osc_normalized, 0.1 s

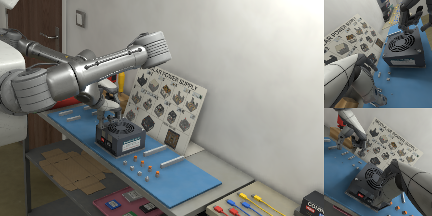R 522 -7 125, 11 5 -99, 99 -1 11, 8, tips 17 34 122, 18 68 124, 7 47 80, -11 43 71. L 638 166 109, 0 0 -100, -63 78 0, 54, tips 11 -3 134, 16 -99 135, 7 -47 80, -11 -44 71. Base. Camera -435 -1270 922, 64 65 -41, 74 -67 9

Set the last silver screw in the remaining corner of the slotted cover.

[-0.005, -0.134, -0.024, -0.005, 0.014, -0.006, 0.85, 0.000, 0.000, 0.000, 0.000, 0.000, 0.000, 0.000, 0.000, 0.000, 0.000, 0.000, 0.000, 0.000, 0.000, 0.000, 0.000, 0.000, 0.000, -0.03, 0.000, 0.000, 0.000, 0.000, 0.000, 0.000, 0.000, 0.000, 0.000, 0.000, 0.000, 0.000, 0.000, 0.000, 0.000]
